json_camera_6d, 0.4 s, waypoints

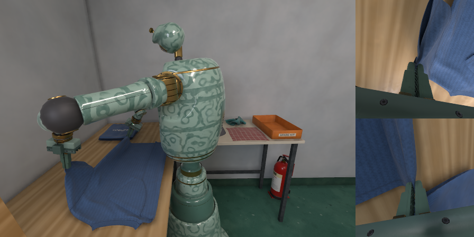R -358 123 1228, -47 83 29, -88 -46 -11, 4. L -471 198 715, -10 95 31, 99 10 0, 3. Base. Camera 1357, -4 -95 -31
{"right": {"position": [-0.358, 0.123, 1.228], "rotation": [-0.039, 0.311, -0.950, -0.882, -0.458, -0.114], "gripper": 0.004}, "left": {"position": [-0.471, 0.198, 0.715], "rotation": [0.031, -0.309, 0.951, 0.995, 0.101, 0.000], "gripper": 0.003}, "base": [0.000, 0.000, 0.000]}

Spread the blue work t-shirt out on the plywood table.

{"right": {"position": [-0.366, 0.123, 1.228], "rotation": [-0.039, 0.311, -0.950, -0.882, -0.458, -0.114], "gripper": 0.006}, "left": {"position": [-0.471, 0.198, 0.715], "rotation": [0.032, -0.308, 0.951, 0.995, 0.101, 0.000], "gripper": 0.005}, "base": [-0.006, -0.001, 0.000]}
